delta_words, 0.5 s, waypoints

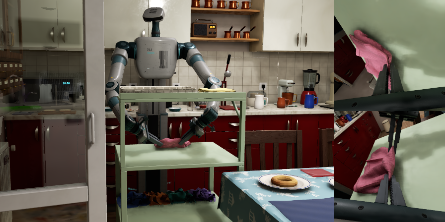R -37 463 2225, 71 54 46, 17 50 -85, 7. L 87 461 2250, -66 70 28, 17 50 -85, 7. Base. Camera 1301, 0 12 99, 100 -1 0

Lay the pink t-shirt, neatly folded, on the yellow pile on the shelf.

R right 1 up 1 tipaway 0 close 2 L right 0 tipaway 0 close 2 B500500500
